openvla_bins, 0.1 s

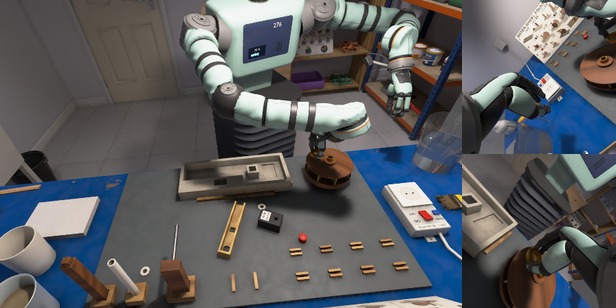R 260 -6 765, 7 75 66, -12 -65 75, 27, tips 13 20 104, 17 60 105, 3 59 105. L 484 -127 751, 7 79 61, -1 -61 79, 16, tips 13 -25 105, 18 -54 106, 3 -54 105. Base. Camera 650, -7 -75 -66

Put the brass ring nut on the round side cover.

143 125 128 127 115 117 38 128 128 128 128 128 128 128 128 128 128 128 128 128 128 128 52 128 128 128 128 128 128 128 128 128 128 128 128
